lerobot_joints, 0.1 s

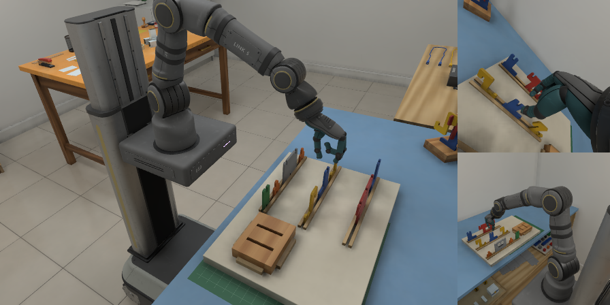R joints 19 13 19 106 -7 25 4, 546 0 130, 0 0 -100, 100 0 0, 15, tips 13 20 105, 13 58 106, 5 36 62. Torso joints 466. Base. Camera 707 -646 586, -47 68 -56, 84 54 -5
{"j1.pos": 18.7, "j2.pos": 13.2, "j3.pos": 18.6, "j4.pos": 105.6, "j5.pos": -7.1, "j6.pos": 24.9, "j7.pos": 3.5, "grip.pos": 18, "thumb_x.pos": 12.6, "thumb_y.pos": 19.9, "thumb_z.pos": 104.9, "index_x.pos": 13.1, "index_y.pos": 58.4, "index_z.pos": 105.6, "middle_x.pos": 5.3, "middle_y.pos": 36.5, "middle_z.pos": 62.3, "t1.pos": 465.9, "forward.pos": 0.0, "left.pos": 0.0, "turn_left.pos": 0.0}

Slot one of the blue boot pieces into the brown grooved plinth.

{"j1.pos": 18.4, "j2.pos": 14.0, "j3.pos": 18.2, "j4.pos": 106.2, "j5.pos": -7.7, "j6.pos": 23.6, "j7.pos": 4.0, "grip.pos": 10, "thumb_x.pos": 12.6, "thumb_y.pos": 26.9, "thumb_z.pos": 104.9, "index_x.pos": 13.1, "index_y.pos": 52.4, "index_z.pos": 105.6, "middle_x.pos": 5.3, "middle_y.pos": 36.4, "middle_z.pos": 61.6, "t1.pos": 465.8, "forward.pos": 0.1, "left.pos": -0.1, "turn_left.pos": 0.0}
